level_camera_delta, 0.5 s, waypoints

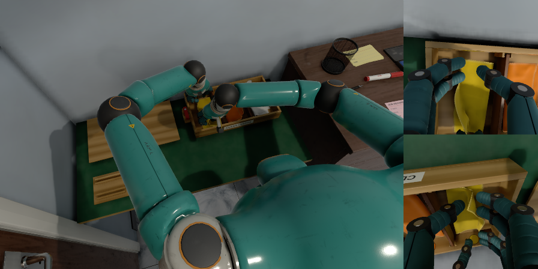R 7 769 491, -21 94 26, -96 -15 -25, 15, tips 0 -17 145, 12 15 146, -12 15 147. L -30 765 601, 4 94 34, 96 -13 26, 15, tips 0 17 146, 12 -15 147, -12 -15 147. Base. Camera 814, -2 87 48, 100 3 0

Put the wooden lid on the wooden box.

R496475498500500500499t500501500i500500500m500501500 L496476499500500500499t500499500i500501500m500500500 B500500500
